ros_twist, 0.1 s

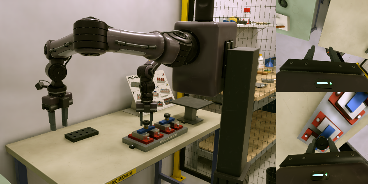R 391 -154 956, 0 0 -100, -84 -55 0, 40. L 463 392 1108, 0 0 -100, 0 -100 0, 48. Base. Camera -318 1093 1500, 51 -83 -25, -85 -53 1

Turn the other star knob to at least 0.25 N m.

right_twist: {linear: {x: -0.004, y: -0.005, z: 0.000}, angular: {x: 0.09, y: 0.01, z: -2.20}}
right_gripper: {position: 0.030}
left_twist: {linear: {x: 0.001, y: -0.004, z: 0.001}, angular: {x: 0.00, y: 0.00, z: 0.00}}
left_gripper: {position: 0.048}
cmd_vel: {linear: {x: 0.000, y: 0.000}, angular: {z: 0.00}}
